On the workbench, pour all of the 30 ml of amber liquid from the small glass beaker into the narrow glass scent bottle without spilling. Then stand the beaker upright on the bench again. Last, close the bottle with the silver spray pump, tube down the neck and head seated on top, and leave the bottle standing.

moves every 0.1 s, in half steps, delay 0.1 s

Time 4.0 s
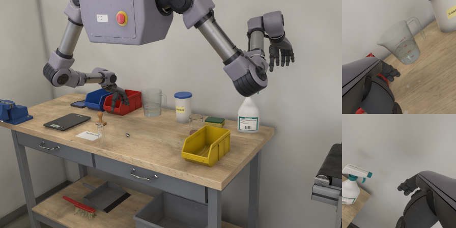C520 R611585627500600500556500583096t515488623i526605624m505606625r484606622l460602603e565577544 L428652717500600500444500417096t515512623i526395624m505394625r484394622l460398603e378582628

hold
L513490502498496498500
L529476505495492497500
L550460507495488493500
L563450509492484491500
L569440510490480492500
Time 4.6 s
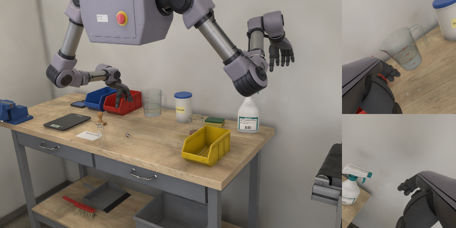C520 R611585627500600500556500583096t515488623i526605624m505606625r484606622l460602603e565577544 L435646718504600497449499414096t515512623i526395624m505394625r484394622l460398603e382584628

L569434510490478490500
L567432511490478490500
L568432515490478490500
L570434518488480488500
L572436518486484488500
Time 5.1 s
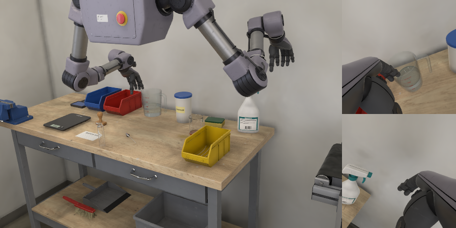C520 R611585627500600500556500583096t515488623i526605624m505606625r484606622l460602603e565577544 L454629721514598490467495406096t515512623i526395624m505394625r484394622l460398603e397590632

L572436518486488488500
L574436515485490486500
L573432513485490486500
L569432510486492488500
L566430507488494490500
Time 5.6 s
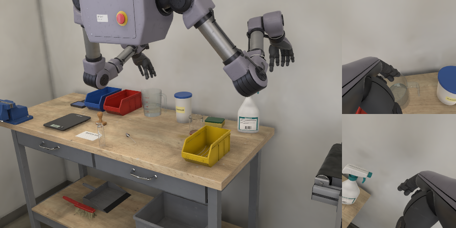C520 R611585627500600500556500583096t515488623i526605624m505606625r484606622l460602603e565577544 L473612724527594479477486404096t515512623i526395624m505394625r484394622l460398603e417592642

L562430505488496490500
L553438503488496490500
L543446501490498492500
L528464499493498495500
hold
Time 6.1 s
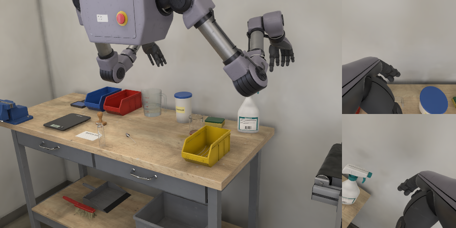C520 R611585627500600500556500583096t515488623i526605624m505606625r484606622l460602603e565577544 L487595725536589472479478405096t515512623i526395624m505394625r484394622l460398603e434588650

L502498500
hold
hold
B497498500
B489493501
B478485502
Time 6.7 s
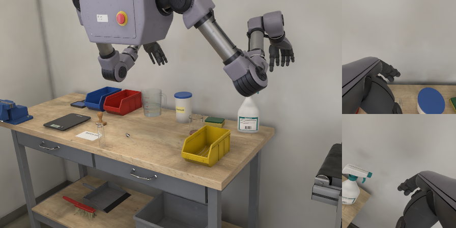C520 R611585627500600500556500583096t515488623i526605624m505606625r484606622l460602603e565577543 L488594725536589471479477405096t515512623i526395624m505394625r484394622l460398603e436588651

B467478503
B458472504
B452467505
B447464505
B446463505
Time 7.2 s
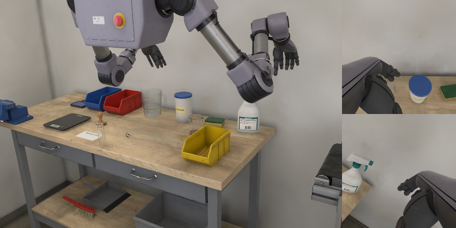C520 R610585608500600500555500583096t515488623i526605624m505606625r484606622l460602603e565577524 L486594704536589471480477405096t515512623i526395624m505394625r484394622l460398603e435588630

B446464505
B449466505
B454469504
B461474504
B471481503
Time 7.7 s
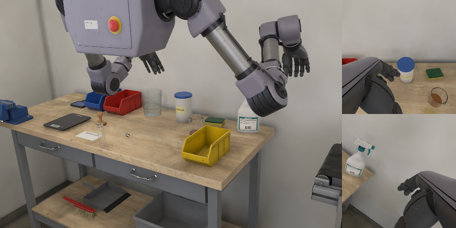C520 R610586577500600500554500584096t515488623i526605624m505606625r484606622l460602603e566577493 L484595671537589472482477404096t515512623i526395624m505394625r484394622l460398603e434588596

B482488502
B492494501
hold
hold
hold
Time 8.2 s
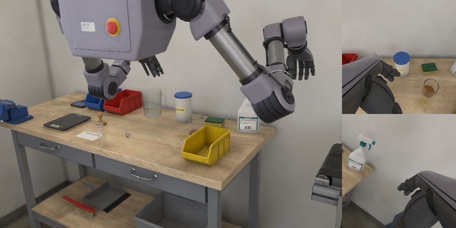C520 R610585568500600500553500585096t515488623i526605624m505606625r484606622l460602603e567577483 L484594661537589472482478404096t515512623i526395624m505394625r484394622l460398603e434588585

hold
hold
R500502500 L500502500
R500512500e500512500 L500512500e500512500
R500526500e500526500 L500526500e500526500
R500538500e500538500 L500538498e500538500
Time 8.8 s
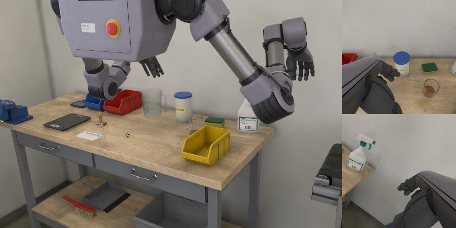C520 R610587568500600500553500585096t515488623i526605624m505606625r484606622l460602603e566578483 L484596661537589472482477404096t515512623i526395624m505394625r484394622l460398603e434588586

R500546500e498544498 L500546500e500542498
R500552500e496548499 L500554500e497546496
R500552500e496546499 L500552500e497546496
R500548500e498546498 L500548500e500544498
R500542500e500544500 L500542500e500544500
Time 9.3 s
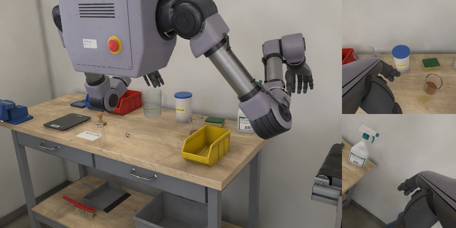C520 R610600568500600500553500585096t515488623i526605624m505606625r484606622l460602603e566589483 L483609661537589472482477404096t515512623i526395624m505394625r484394622l460398603e433599585

R500542500e500544500 L500542500e500544500
R500542500e500542500 L500542500e500544500
R500542500e500542500 L500542500e500542500
R500542500e500542500 L500542500e500542500
R500540500e500542500 L500540500e500542500
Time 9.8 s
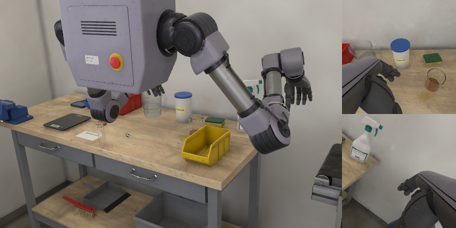C520 R610611568500600500553500585096t515488623i526605624m505606625r484606622l460602603e565600483 L483620661537589472482477404096t515512623i526395624m505394625r484394622l460398603e433611585

R500542500e500542500 L500542500e500542500
R500538500e502540500 L500540500e500542500
R500542500e502542500 L500542500e500544500
R500538500e502542502 L500538500e500542502
R500532500e506538501 L500530500e503540506
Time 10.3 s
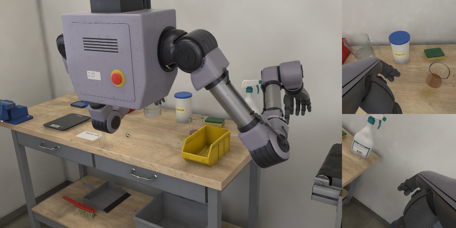C520 R610622568500600500553500585096t515488623i526605624m505606625r484606622l460602603e566611483 L483631661537589472482477404096t515512623i526395624m505394625r484394622l460398603e433622585

R500518500e506526501 L500518500e503528506
hold
hold
hold
hold
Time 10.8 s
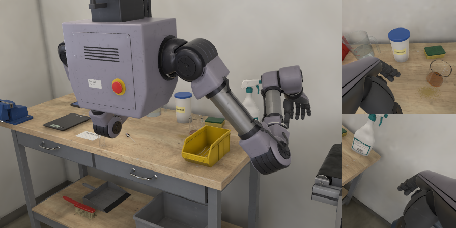C520 R610625568500600500553500585096t515488623i526605624m505606625r484606622l460602603e567616483 L483634661537589472482477404096t515512623i526395624m505394625r484394622l460398603e434628586

R500502500
L504504501500502498500
L513506506499506492500
L522510512498512486500
L529512517497516480500
L534514520496518476500
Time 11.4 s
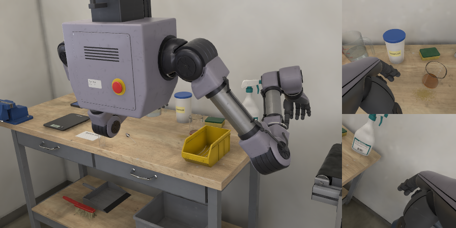C520 R610625568500600500553500585096t515488623i526605624m505606625r484606622l460602603e567617483 L487636662541586469475477406096t515512623i526395624m505394625r484394622l460398603e432627587

L536514520495516474500
L536512522495516470500
L532510523494514468500
L529512525494512468500
L530518529495512470500
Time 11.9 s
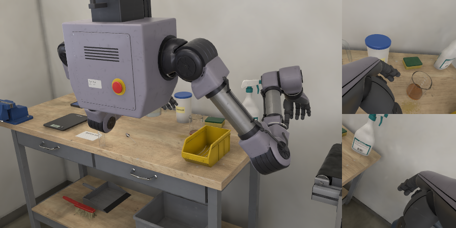C520 R610625568500600500553500585096t515488623i526605624m505606625r484606622l460602603e567617483 L497638667555572458457481412096t515512623i526395624m505394625r484394622l460398603e427624594

L535526535495514470500
L539534538495514470500
L541538537497514472500
L541536535499512472500
L536530534499508474500
